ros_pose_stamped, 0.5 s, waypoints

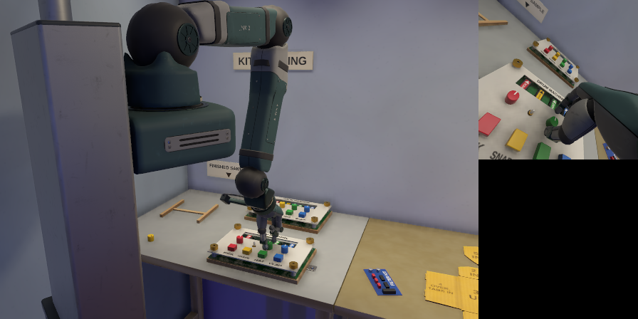R 408 141 56, 0 0 -100, 94 34 0, 18, tips 15 23 124, 15 70 125, 7 43 74. Base. Camera -223 -601 550, 56 79 -26, 81 -58 -1
pose: {position: {x: 0.4080, y: 0.1411, z: 0.0556}, orientation: {x: 0.576, y: 0.817, z: 0.002, w: 0.000}}
gripper: {position: 0.0182}
thumb: {thumb_x: 0.0153, thumb_y: 0.0234, thumb_z: 0.1243}
index: {index_x: 0.0150, index_y: 0.0702, index_z: 0.1249}
middle: {middle_x: 0.0067, middle_y: 0.0430, middle_z: 0.0738}
base: {forward: 0.0000, left: 0.0000, turn_left: 0.000}

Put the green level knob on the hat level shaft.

pose: {position: {x: 0.4111, y: 0.1412, z: 0.0555}, orientation: {x: 0.577, y: 0.817, z: 0.001, w: 0.001}}
gripper: {position: 0.0179}
thumb: {thumb_x: 0.0154, thumb_y: 0.0238, thumb_z: 0.1243}
index: {index_x: 0.0149, index_y: 0.0700, index_z: 0.1248}
middle: {middle_x: 0.0066, middle_y: 0.0437, middle_z: 0.0733}
